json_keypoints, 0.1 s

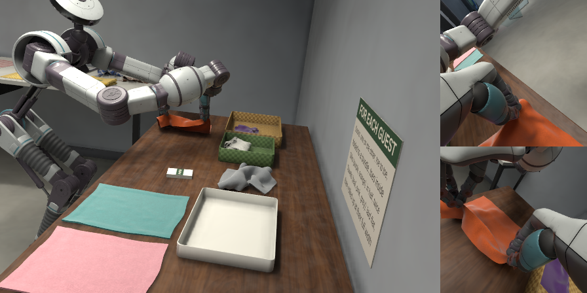R 803 -72 900, 0 0 -100, -31 95 -1, 0, tips 21 49 154, 30 64 155, 6 61 155. L 615 -74 902, 0 -1 -100, 31 95 -1, 0, tips 20 -50 153, 30 -60 154, 5 -60 154. Base. Camera 1087 -1868 1402, -10 94 -33, 99 14 9
{"right": {"points": [802.7, -71.1, 1020.2, 806.0, -81.2, 900.2, 799.8, -62.1, 900.1], "thumb": [21.0, 48.9, 153.6], "index": [30.1, 64.2, 155.1], "middle": [6.5, 60.9, 154.5]}, "left": {"points": [615.2, -72.8, 1021.6, 617.9, -64.0, 901.5, 611.6, -83.0, 901.6], "thumb": [19.7, -50.0, 153.3], "index": [30.4, -60.1, 154.1], "middle": [4.9, -60.1, 154.1]}, "base": [0.0, 0.0, 0.000]}

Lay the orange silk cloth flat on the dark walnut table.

{"right": {"points": [802.9, -84.7, 1010.2, 806.0, -94.9, 890.2, 799.9, -75.9, 890.1], "thumb": [23.4, 65.5, 148.1], "index": [29.1, 52.3, 150.4], "middle": [6.8, 55.9, 151.9]}, "left": {"points": [615.3, -86.6, 1011.3, 618.1, -77.8, 891.3, 611.7, -97.2, 891.4], "thumb": [23.4, -66.3, 147.7], "index": [29.3, -50.8, 150.5], "middle": [5.8, -55.3, 151.6]}, "base": [-0.1, 0.0, 0.000]}
